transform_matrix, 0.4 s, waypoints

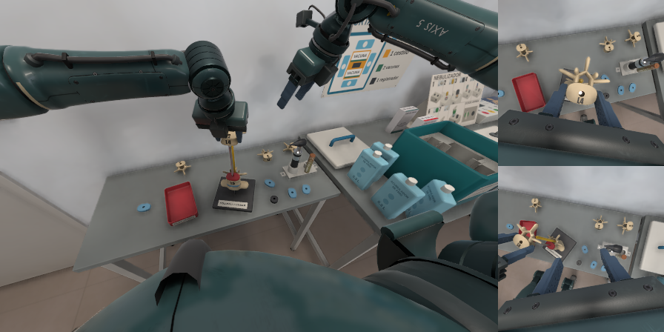R 483 -252 375, 37 19 -91, 44 -90 -1, 66. L 479 -77 293, 40 -17 -90, -39 -92 -1, 48. Base. Camera 107 -23 564, 67 -20 -72, -29 -96 0
right matrix: 0.820 0.437 0.369 0.483 0.395 -0.900 0.185 -0.252 0.413 -0.006 -0.911 0.375; gripper: 0.066
left matrix: 0.827 -0.394 0.401 0.479 -0.357 -0.919 -0.167 -0.077 0.434 -0.006 -0.901 0.293; gripper: 0.048
base: 0.000 0.000 0.000

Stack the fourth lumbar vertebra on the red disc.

right matrix: 0.821 0.437 0.369 0.483 0.395 -0.900 0.185 -0.252 0.413 -0.006 -0.911 0.375
left matrix: 0.827 -0.394 0.402 0.479 -0.357 -0.919 -0.166 -0.077 0.435 -0.007 -0.900 0.204; gripper: 0.043
